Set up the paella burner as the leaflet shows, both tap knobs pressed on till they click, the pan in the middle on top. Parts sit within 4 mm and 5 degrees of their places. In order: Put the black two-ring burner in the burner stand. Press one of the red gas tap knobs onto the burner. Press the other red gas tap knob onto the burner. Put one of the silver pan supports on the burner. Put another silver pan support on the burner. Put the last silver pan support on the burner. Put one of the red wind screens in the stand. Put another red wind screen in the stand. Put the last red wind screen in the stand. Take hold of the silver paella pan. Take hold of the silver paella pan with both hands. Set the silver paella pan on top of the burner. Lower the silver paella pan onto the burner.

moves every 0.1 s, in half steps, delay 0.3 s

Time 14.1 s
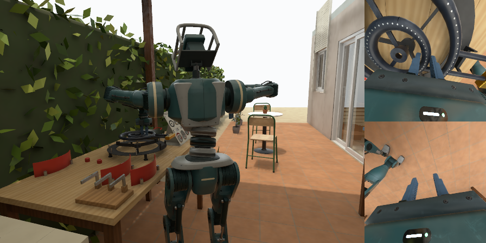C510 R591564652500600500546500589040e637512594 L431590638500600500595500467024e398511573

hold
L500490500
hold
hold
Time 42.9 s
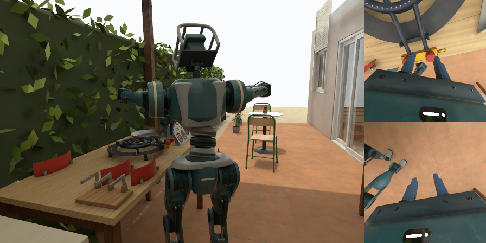C510 R570570656500600499549500587040e624513609 L470583626500600500571500570043e406512583

R377536520500506502500e399516550 L373466480498474500500
R384534521500506500500e399516540 L373466480498476500497
R400530519502506500500e408516529 L374466482500476502500
R423524515e428512518 L376466484500476502500
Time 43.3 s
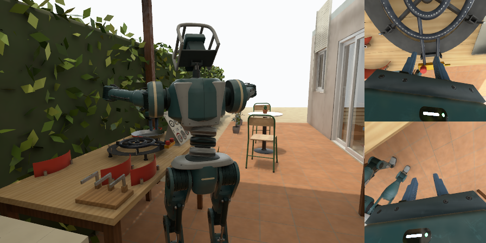C510 R545578661500600499552500585040e603515621 L443574623500600500557499582043e393509564

R459512508 L395472485500480500500
R486504503500502502500 L421480489500484500500
L455488493
L485494498499496502500
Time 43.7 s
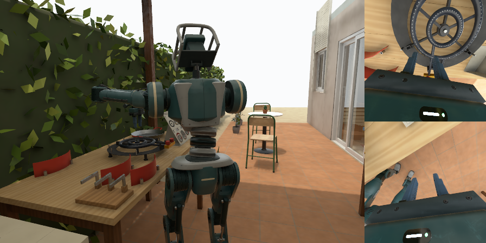C510 R526583664501600500555500583040e588517626 L417567619500600501542500591040e387510548

L498500500
R500500500
hold
B500500503
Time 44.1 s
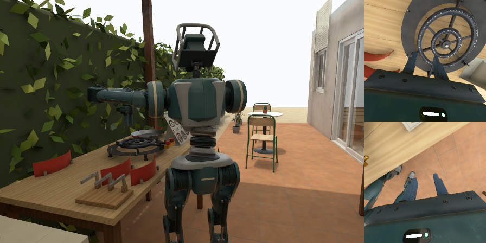C510 R525584665500600500556500583040e588517626 L409565618500600500537500593040e386510546

B499500509
B497501515
B496501521
B496501528
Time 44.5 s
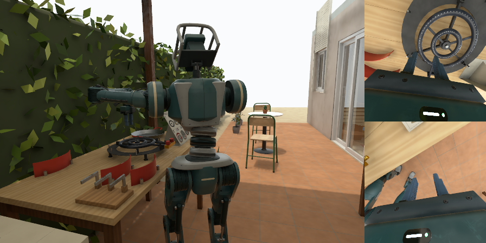C510 R524584665500600500555500583040e587517627 L409565617499600500536500593040e386510545

B495501534
B494502540
B493502545
B492502551
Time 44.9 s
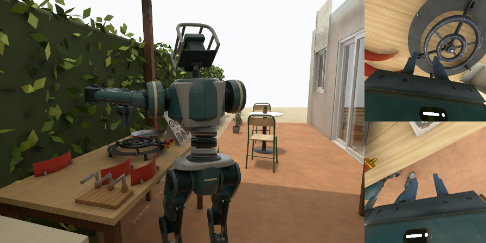C510 R515584663500600500549500587040e579517630 L403565608499600500530500596040e385510532

B491502556
B490502561
B490503565
B489503570
